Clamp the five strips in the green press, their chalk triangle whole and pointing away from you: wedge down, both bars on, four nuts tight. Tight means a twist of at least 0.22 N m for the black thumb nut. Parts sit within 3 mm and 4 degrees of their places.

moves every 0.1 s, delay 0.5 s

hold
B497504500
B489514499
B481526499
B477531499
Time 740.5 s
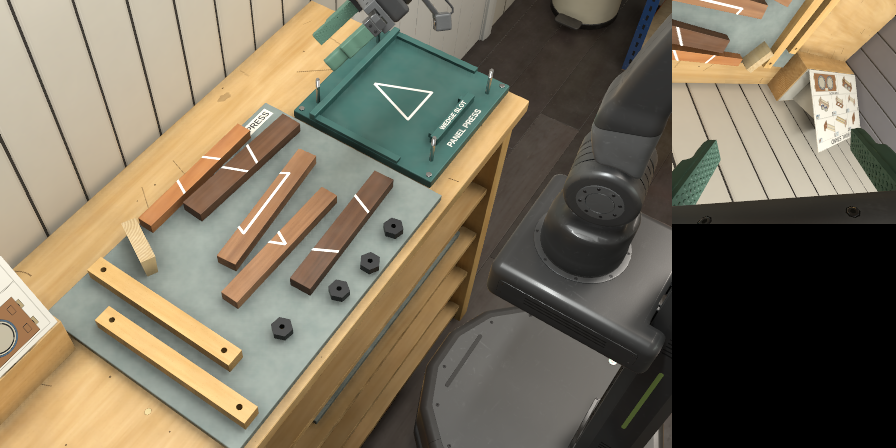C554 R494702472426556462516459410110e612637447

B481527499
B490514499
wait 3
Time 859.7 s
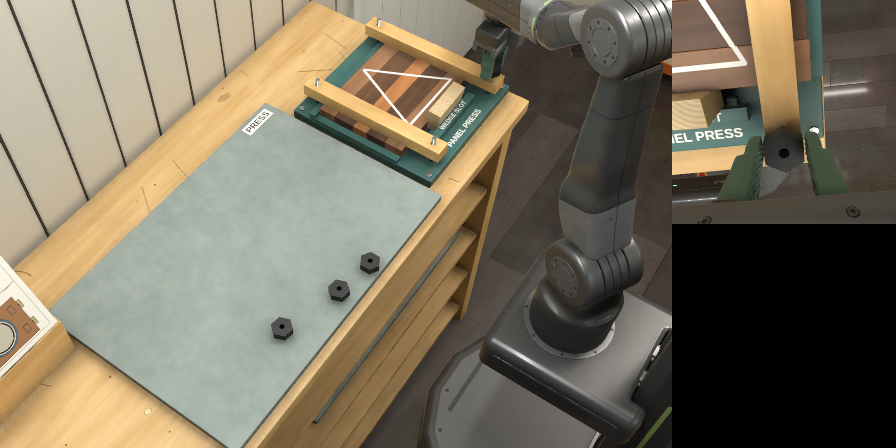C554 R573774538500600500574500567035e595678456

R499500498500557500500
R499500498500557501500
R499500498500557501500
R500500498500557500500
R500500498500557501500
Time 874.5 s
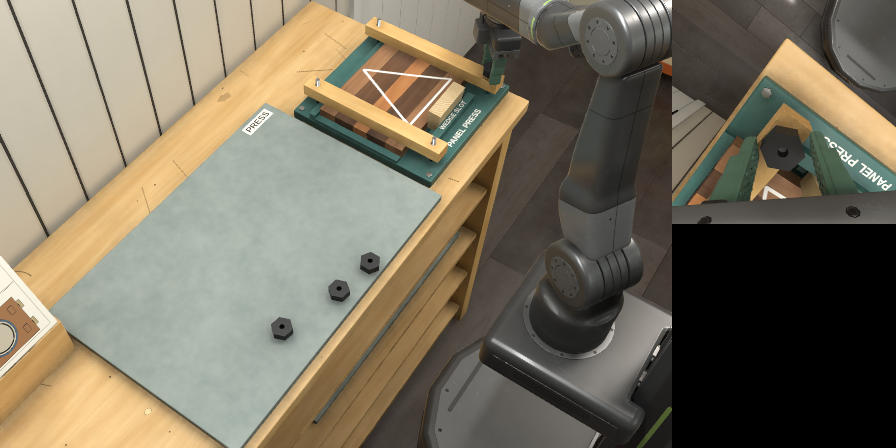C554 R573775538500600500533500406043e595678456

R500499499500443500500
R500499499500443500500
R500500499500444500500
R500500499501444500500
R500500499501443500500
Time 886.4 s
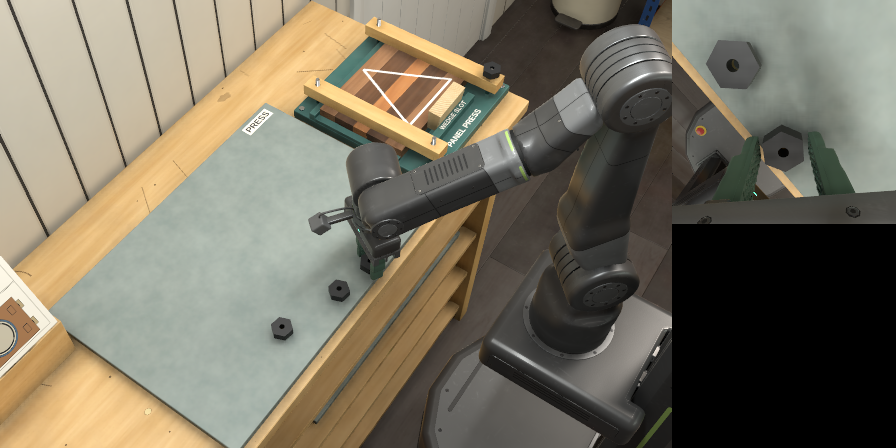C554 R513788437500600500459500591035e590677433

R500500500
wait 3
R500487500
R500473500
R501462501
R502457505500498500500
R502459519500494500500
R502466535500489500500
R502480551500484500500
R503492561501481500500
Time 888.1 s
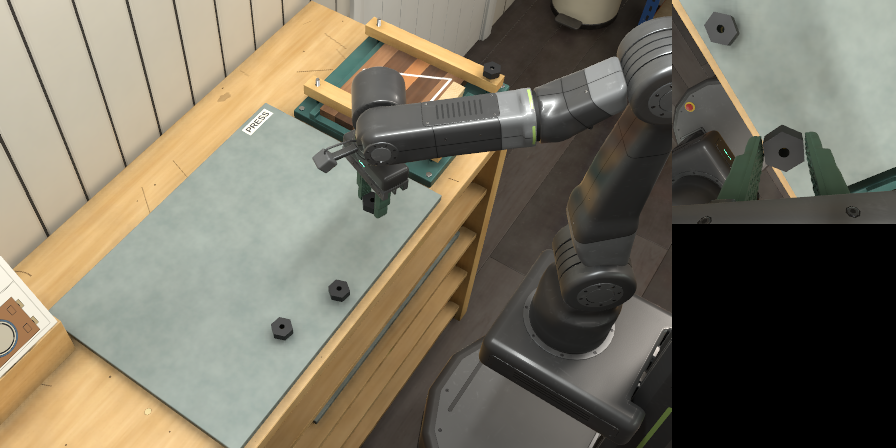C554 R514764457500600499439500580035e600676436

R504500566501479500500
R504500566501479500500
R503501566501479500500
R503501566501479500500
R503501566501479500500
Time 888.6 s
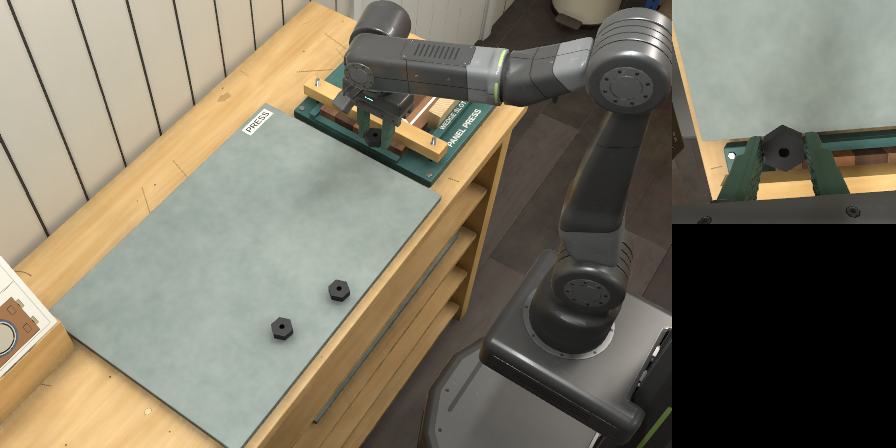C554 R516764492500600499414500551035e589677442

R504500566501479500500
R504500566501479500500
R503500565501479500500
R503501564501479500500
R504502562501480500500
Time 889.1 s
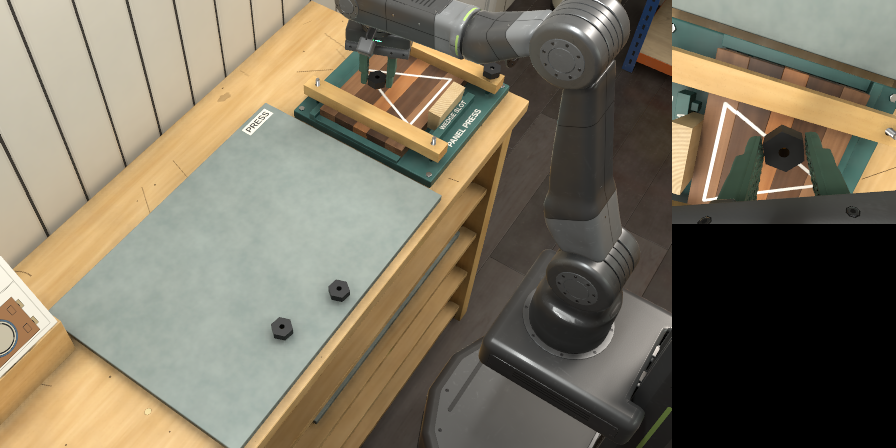C554 R518764527500600499401500515035e576683459

R504504557501481500500
R503510541500486500500
R501514524500492500500
R500509510501496501500
hold
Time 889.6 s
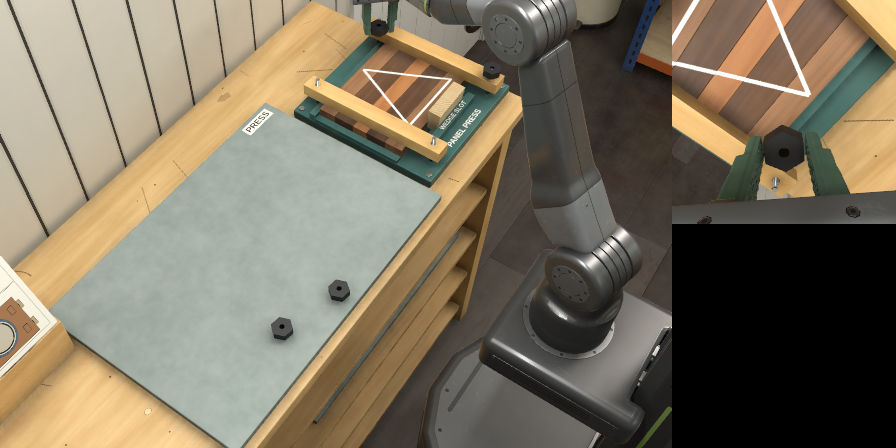C554 R520764562500600500403500477035e566695482

R501499498
hold
R500500499
R500502498
R500504498
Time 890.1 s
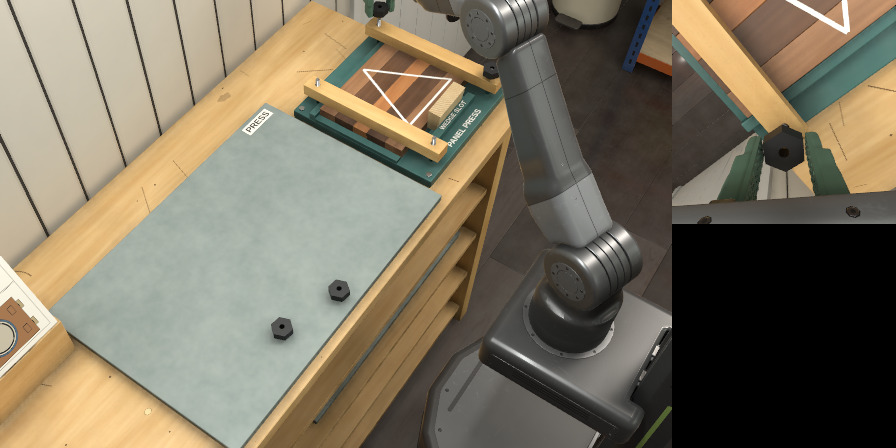C554 R521769575499600500407499462035e563703492

R500504498
R500505498
R500505498
R500505499
R501505499
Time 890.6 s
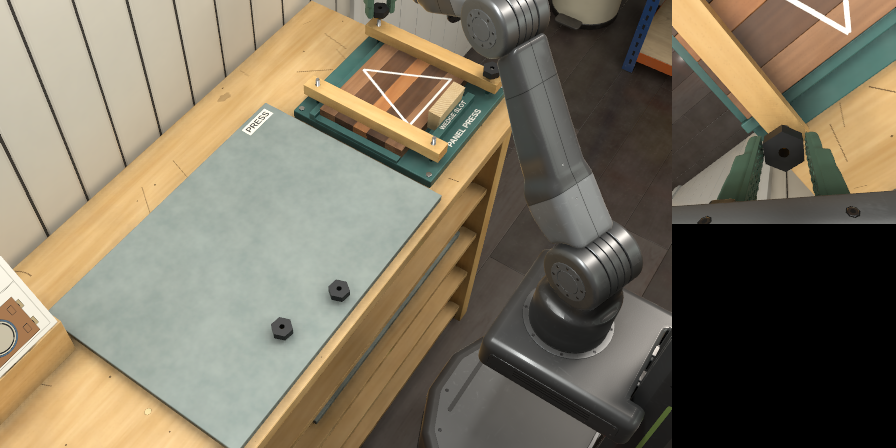C554 R521770575499600500407500462035e563703492

R501505499
R500503499
hold
hold
R500501498500517500500
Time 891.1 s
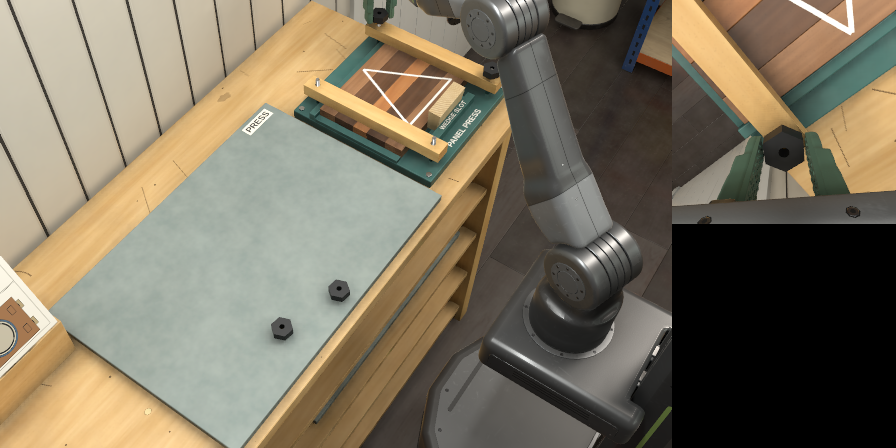C554 R521773575500600500407500462035e562703492

R500501498500535500500
R500501498500547500500
R500501498500553500500
R500501498499556500500
R500501498499557500500
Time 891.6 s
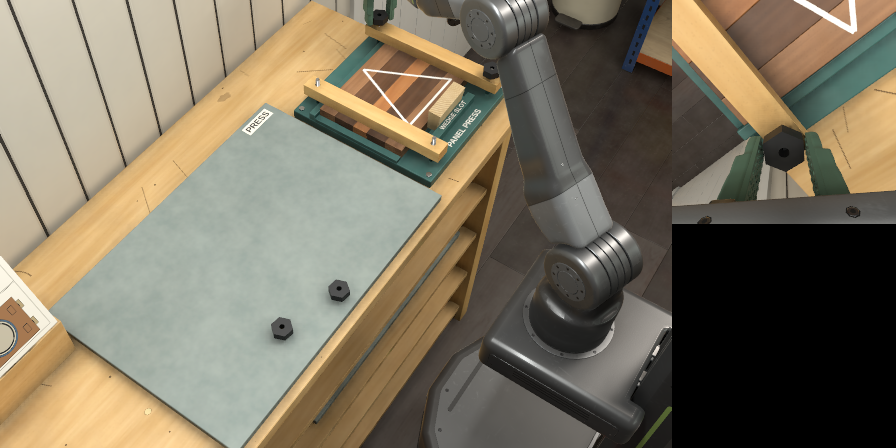C554 R521774575500600500404500471035e562703492

R500501498500558500500
R500501498500558500500
R500501498499557500500
R500501498500557500500
R500501498500558500500
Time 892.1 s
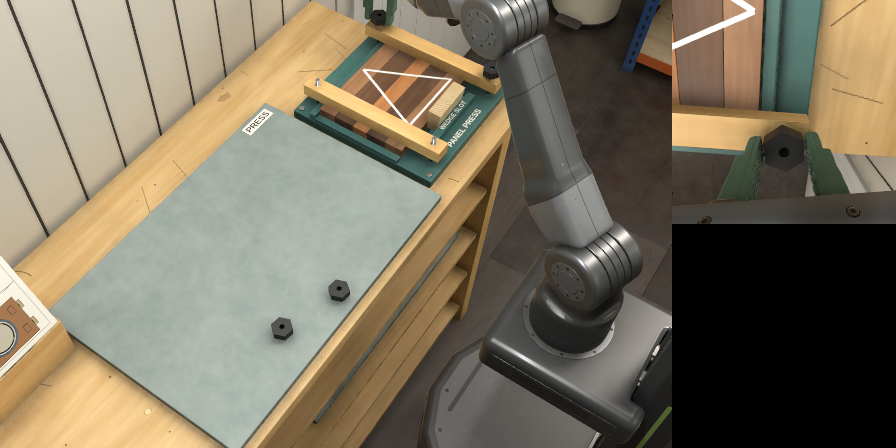C554 R521774575500600500420500560035e562703492

R500501498500558501500
R500501498500557501500
R500501498500557500500
R500501498500558500500
R500501498500558501500
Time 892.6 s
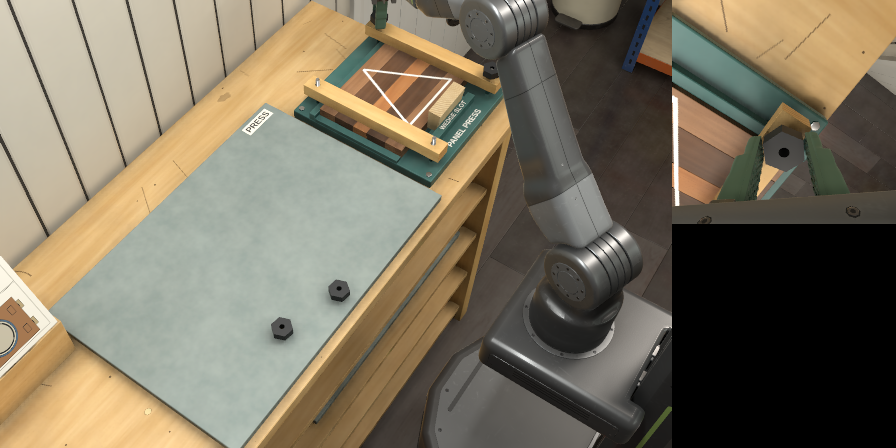C554 R521774575500600500512500599035e562703492

R500501499500557501500
R500501499500557500500
R500501499500558501500
R500501499500558501500
R500501499500557500500
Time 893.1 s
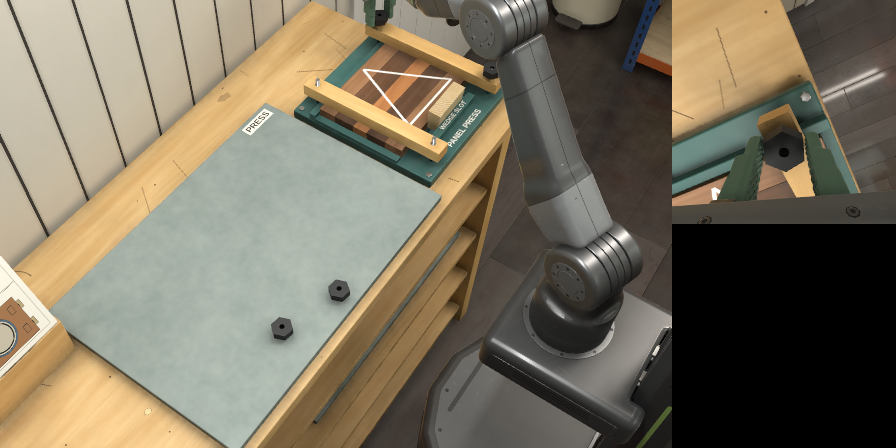C554 R521774575500600500592500539035e562703492

R500501499500557500500
R500501499500558501500
R500501499500558500500
R500501499500557500500
R500501499500557500500
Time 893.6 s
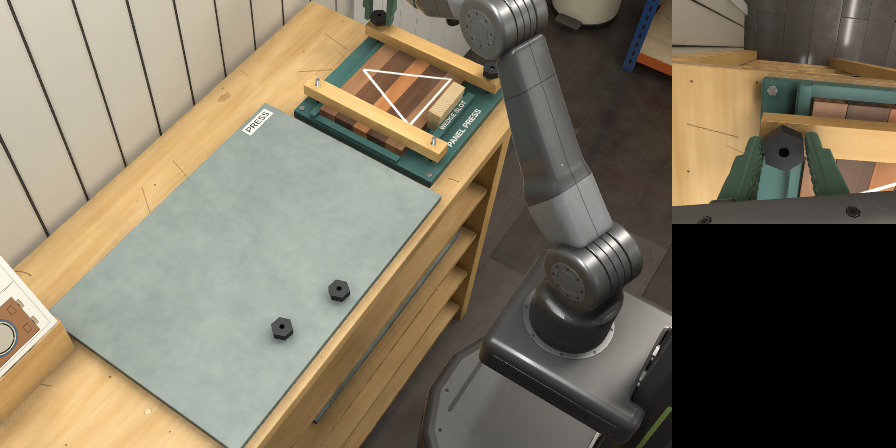C554 R521774575500600500580500440035e562703493

R500501499500554500500
R500501499500548500510
R500501499500536500508
R500501499500522500500
R500501499500505500500
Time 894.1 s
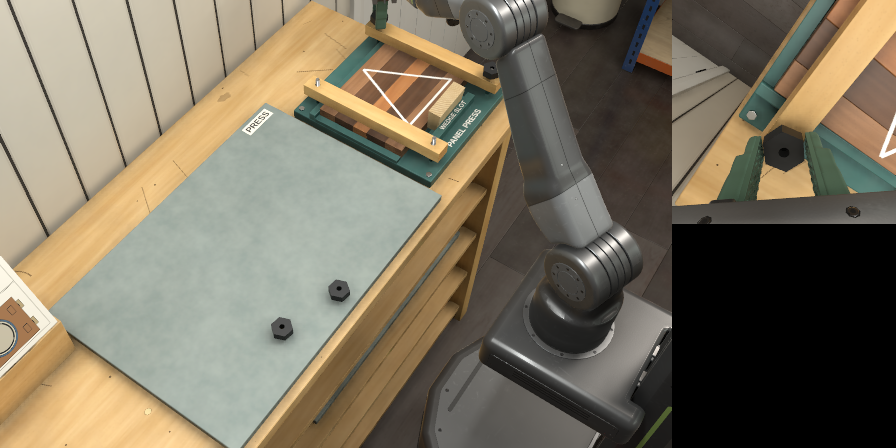C554 R521774575500600500489500401035e562703493

R501499499501489500500
R501499498501473500500
R500499498500461500500
R500499499500452500500
R500499499500447500500
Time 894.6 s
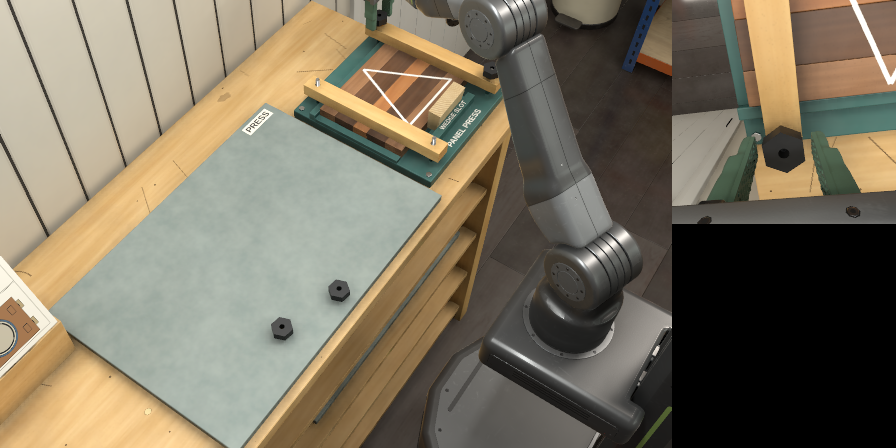C554 R520775575500600500441500420043e562704493

R501499499500444500500
R500499499500443500500
R500499499500443500500
R500499498500444500500
R501499498500444500500
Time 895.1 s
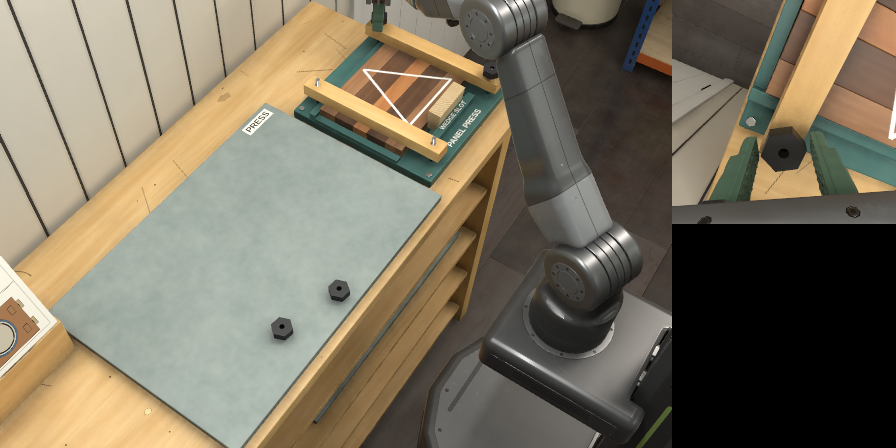C554 R520774575500600500509500400043e562703492

R501499499500443500500
R501499499500443500500
R500499499500443500500
R500499499500443500500
R500499499500444500500
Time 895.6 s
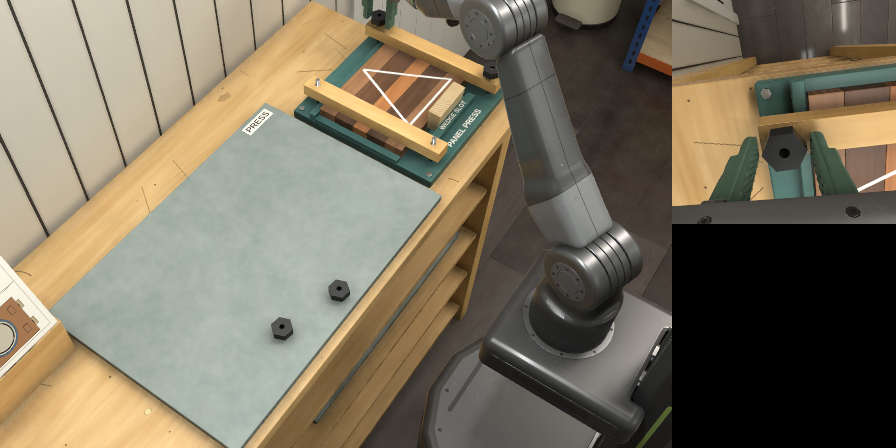C554 R520774574500600500590500457043e562703492

R500499499501444500500
R500499499501443500500
R501499499500443500500
R501500499500443500500
R501500499500443500500
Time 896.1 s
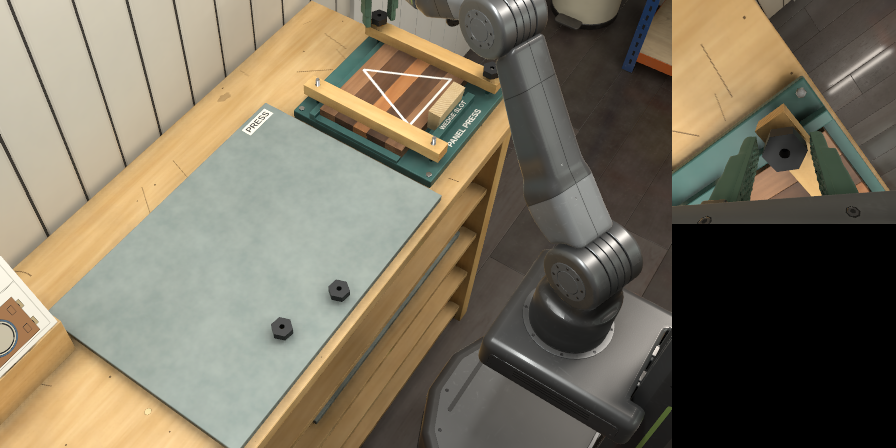C554 R520774575500600500582500557043e562703493

R500499498500444500500
R500499499500444500500
R500499499500443500500
R501499499501443500500
R500499499501445500481
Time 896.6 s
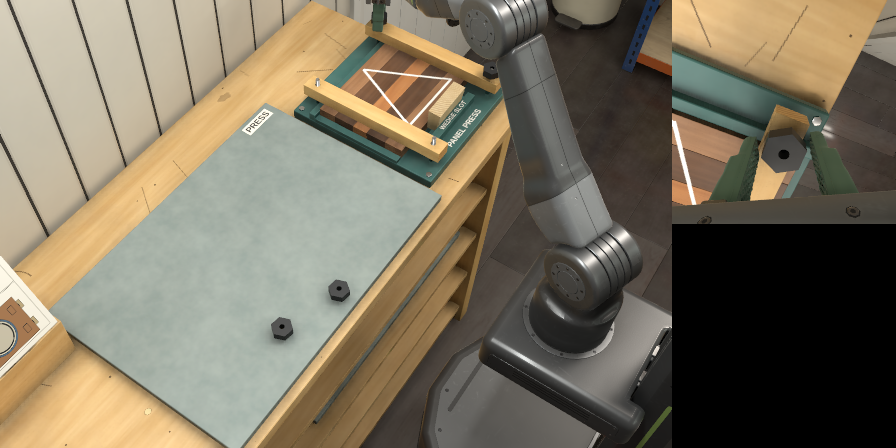C554 R521775575500600500492500600043e562703493

R500498499500451500500
R500499499500461500500
R500499499500477501500
hold
hold
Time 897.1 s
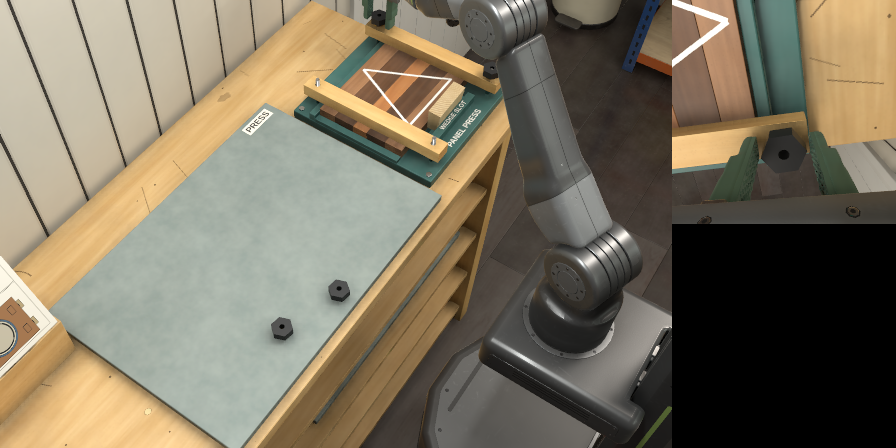C554 R520774575500600500410500544043e562703492

hold
hold
hold
R500499499500515500500
R500499499500532500500
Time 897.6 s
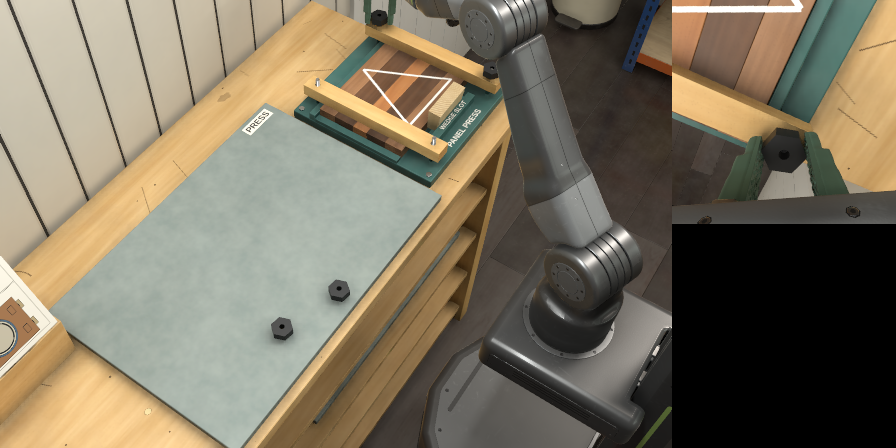C554 R521774574500600500400500508034e562703493

R500499499500545500500
R500499499500552500500
R500499499500556500500
R500499499500557500500
R500499499500557500500
R501499499500556500500
R501499499500556500500
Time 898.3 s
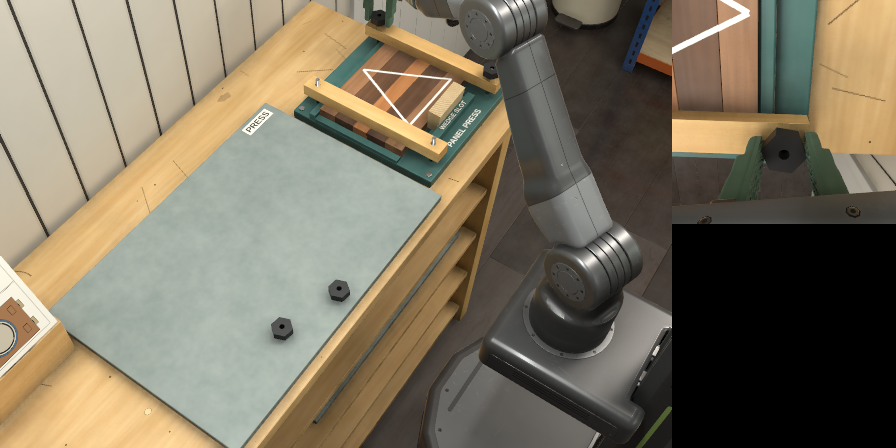C554 R520774575500600500422500563034e562703493

R501499499500557500500
R501499498500557500500
R500499498500557500500
R500499498500557500500
R500499498500557500500
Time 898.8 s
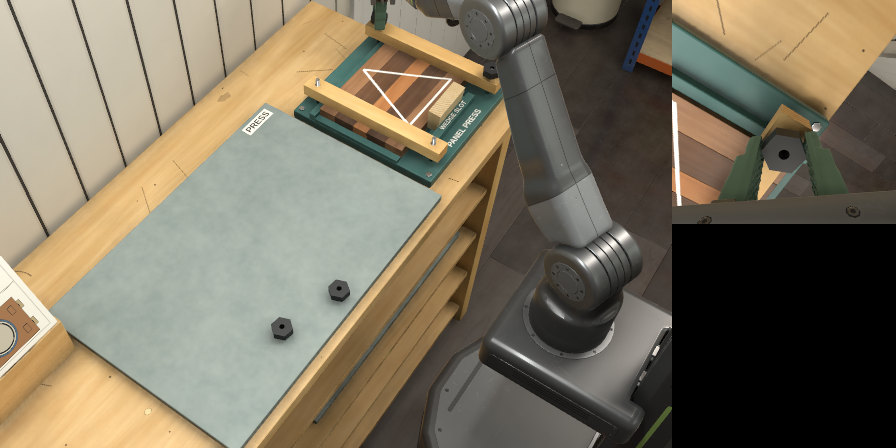C554 R520775575500600500515500599034e562703493

R500499498500557500500
R500499498500557500500
R500499498500556500500
R500499498500556500500
R500499498500557500500
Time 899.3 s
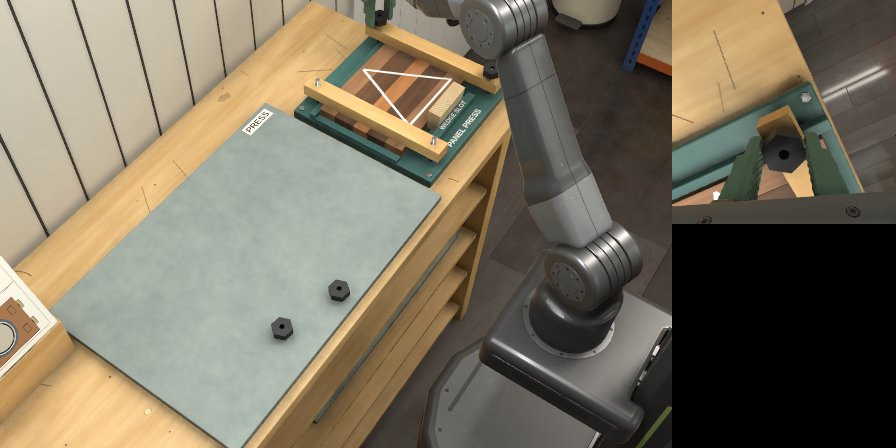C554 R520775575500600500593500536034e562703493

R500499498500557500500
R500499498500557500500
R500499498500557500500
R499499498500557500500
R499499498500556500500
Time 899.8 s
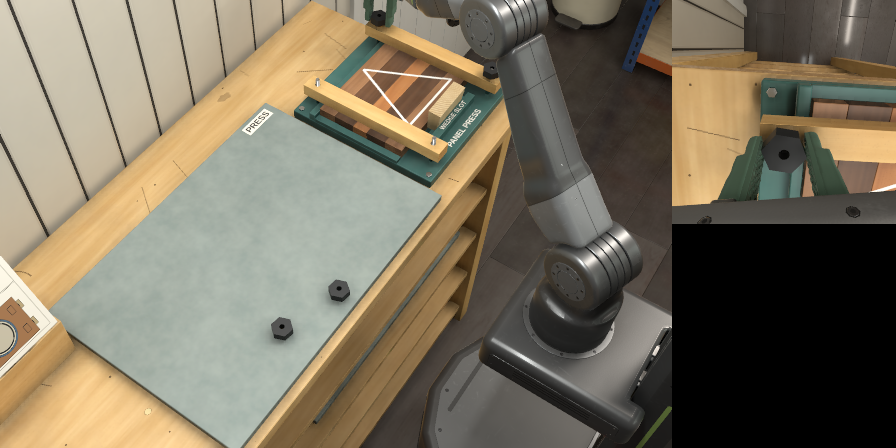C554 R521775575500600500578500438034e562703493

R499499498500551501500
R499499499500545501510
R499499499500533500509
R499499499500520500500
R500499499500504501500
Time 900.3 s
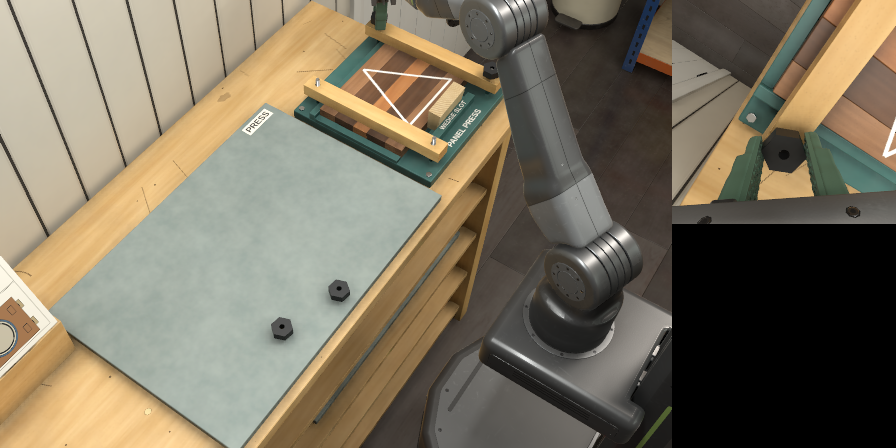C554 R521775575500600500486500401034e562703492

R501499499500489501500
R501499499500475500500
R500499499500464500500
R500499499500454500500
R501499499500448500500
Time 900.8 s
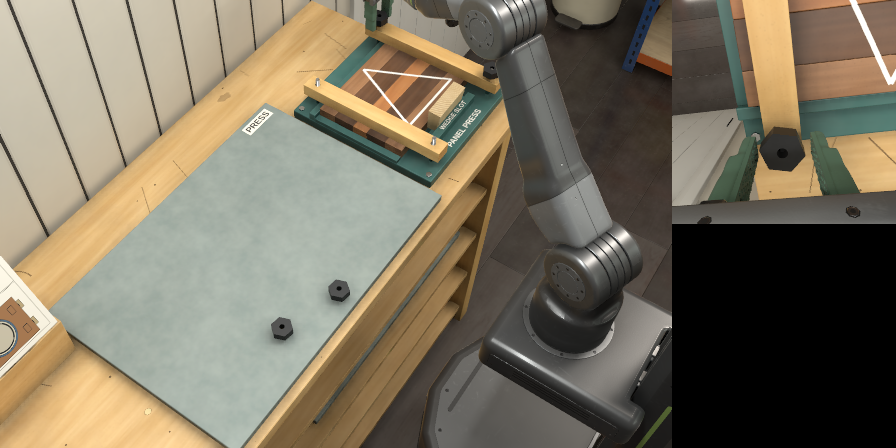C554 R520775575500600500441500420044e562703493

R500499498501445500500
R500499499501445500500
R501499499500445500500
R501500499500445500500
R500499499500444500500
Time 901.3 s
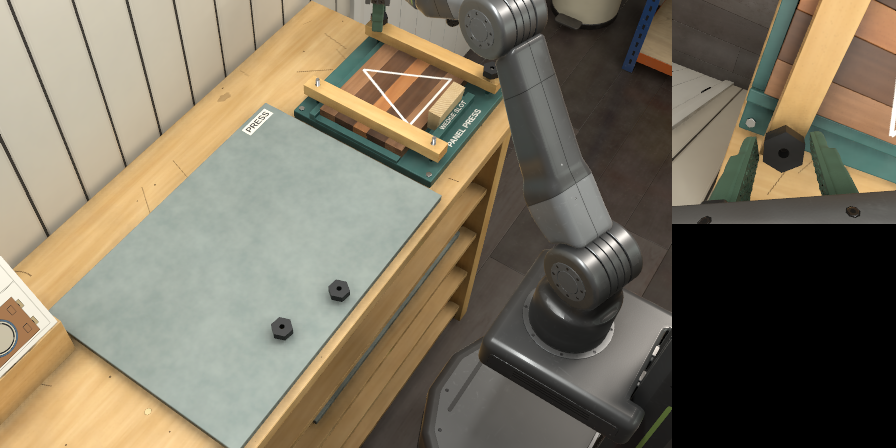C554 R520775575500600500506500400043e562703493

R500499498500444500500
R500499499500445500500
R501499499500445500500
R501499499500444500500
R500499499500444500500
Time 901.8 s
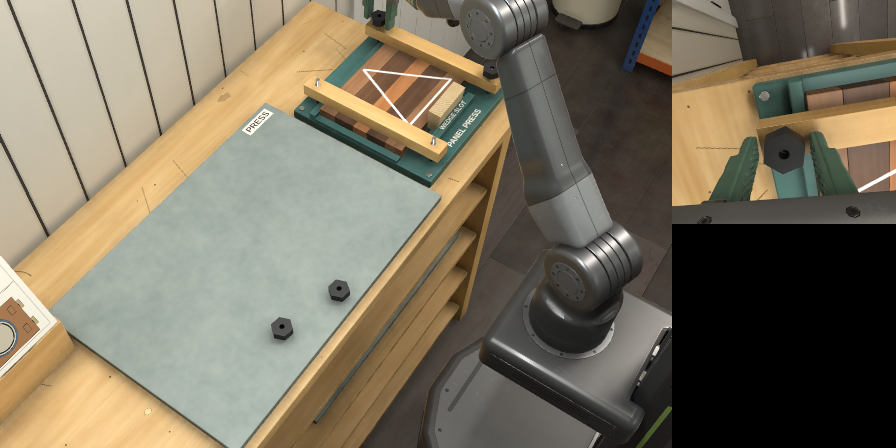C554 R520775575500600500588500453043e562703492

R500499499501445500500
R500499499501445500500
R501499498500445500500
R500499499500444500500
R500499499500444500500
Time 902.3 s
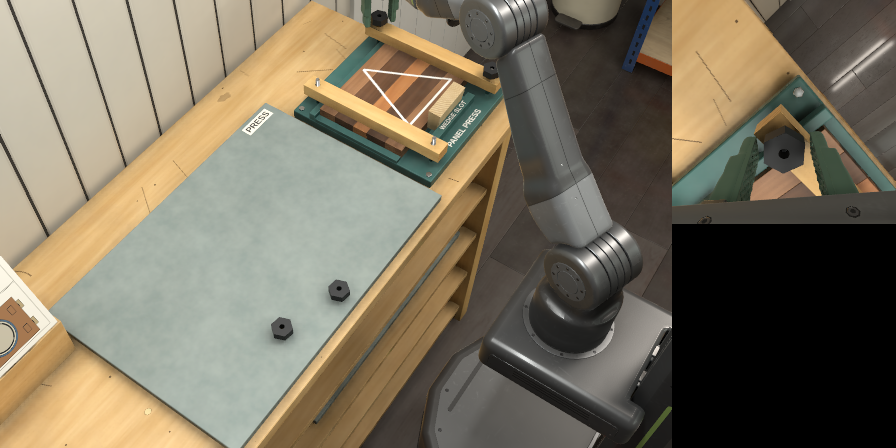C554 R520775575500600500586501551043e562703493

R500499499501445500500
R501499499501445500500
R501499499500444500500
R501499499500444500500
R500499499500445500500
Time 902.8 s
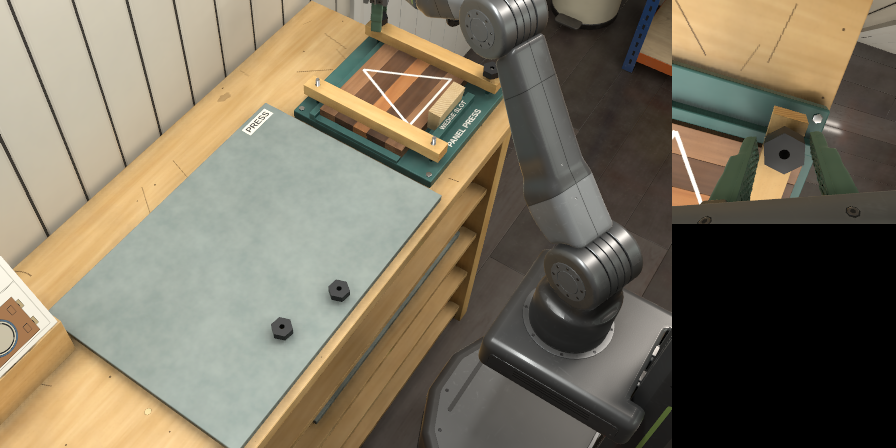C554 R520775575500600500502500600043e562703493

R500499498501445500500
R500499498501446500481
R500499499500454500500
R501499499500464500500
R501500499500479500500
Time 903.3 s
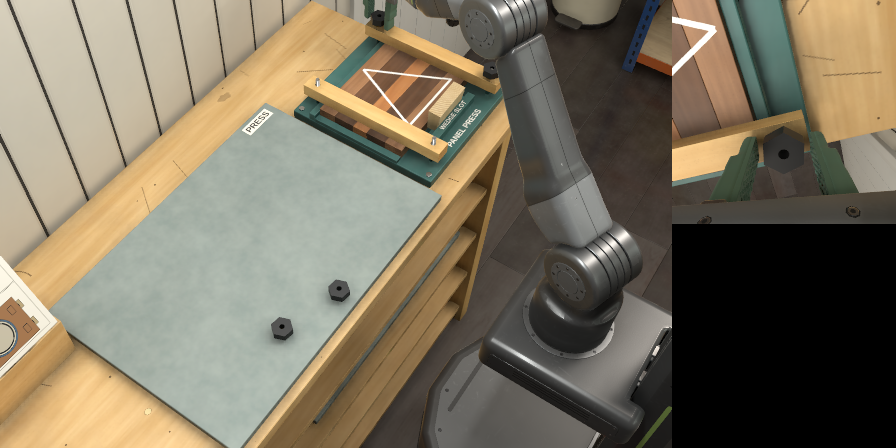C554 R521775575500600500416500554043e562703493

hold
hold
hold
hold
hold
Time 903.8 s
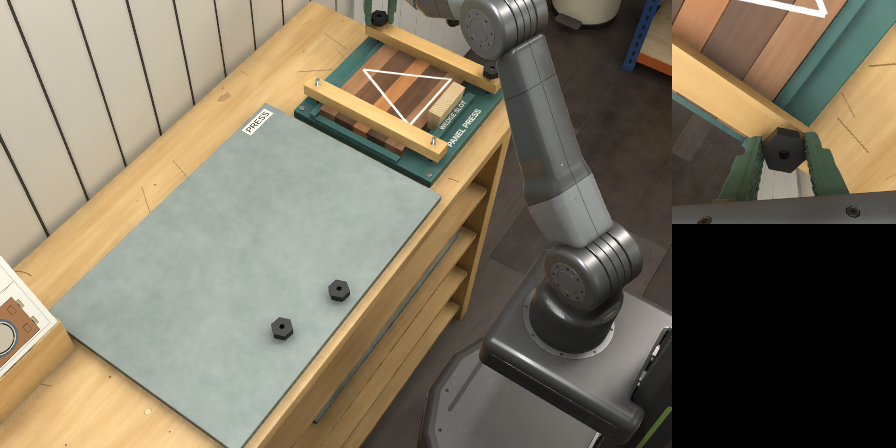C554 R521775574500600500401500484034e562703493

R500500499500514500500
R500500499500529500500
R500500499500542500500
R500500499500551500500
R500500499500555500500
R500500499500556500500
R500500499500556500500
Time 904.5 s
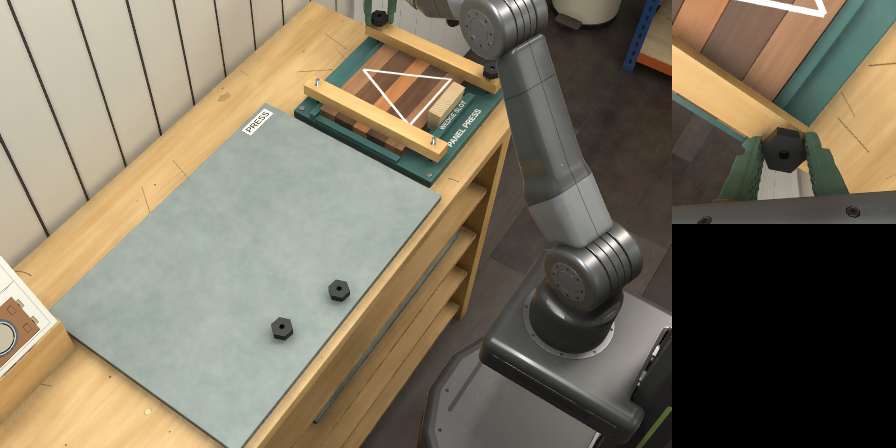C554 R521775574500600500400500503034e562703493

R500500499500556500500
R501500499500556500500
R501500499500556500500
R501500499500556500500
R501500498500556500500
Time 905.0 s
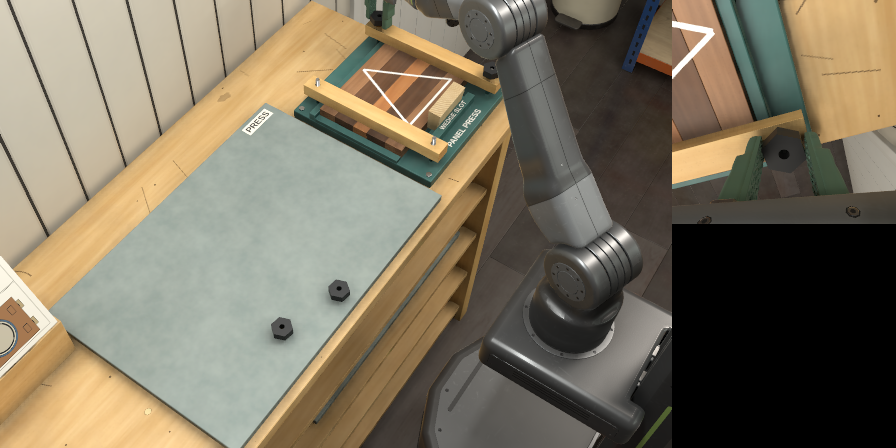C554 R520775575500600500446500584034e562703493

R501500498500556500500
R500500498500556500500
R500500498500555500500
R500500498500555500500
R500500498500556500500
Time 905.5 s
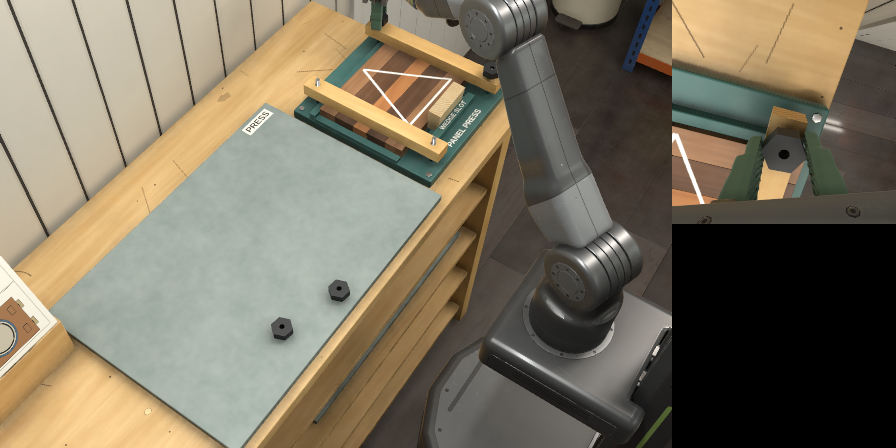C554 R520775575500600500544500590034e562703493

R500500498500556500500
R500500498500556500500
R500500498500555500500
R500500498500555500500
R500500498499556500500
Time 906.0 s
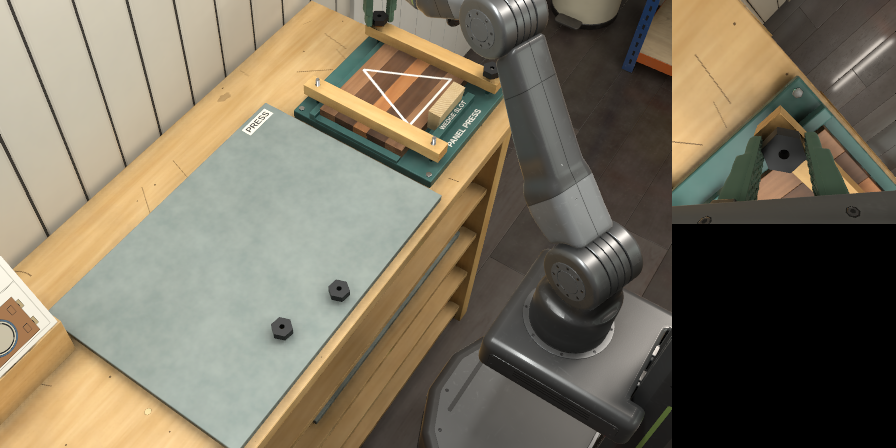C554 R520775575500600500600500510034e562703493

R500500498499556500500
R500500498500555500500
R499500498500555500500
R499500498499555500500
R499500498500550501500
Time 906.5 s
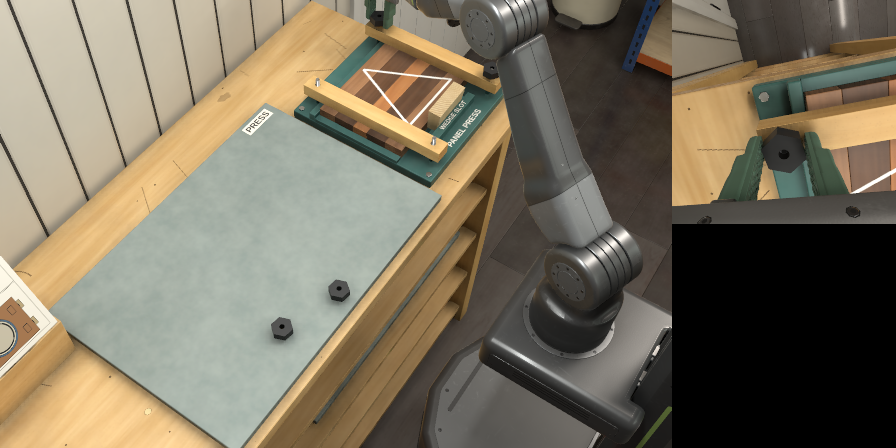C554 R521775575500600500560500420034e562703492

R499500499500542501510
R499500499500531501509
R499500499500520501500
R500500499500504501500
R501498499500489500500
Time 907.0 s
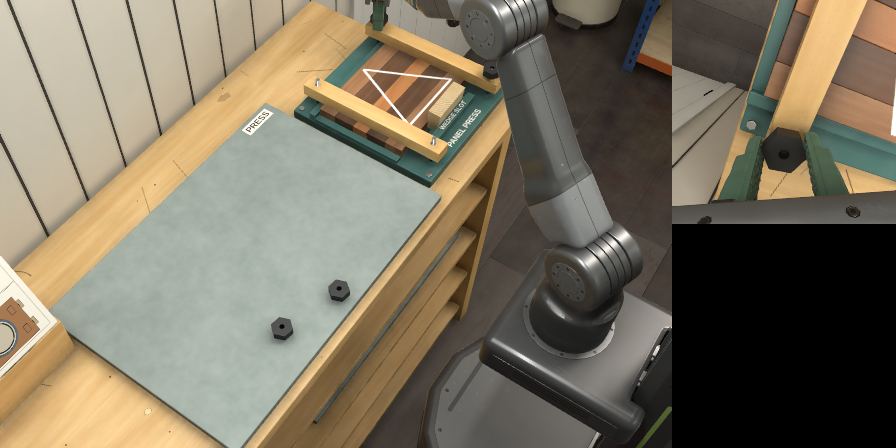C554 R521775575500600500466501406034e562703492

R501498499500474500500
R500499499500463500500
R501499499500455500500
R501499499500449500500
R500499499500446500500
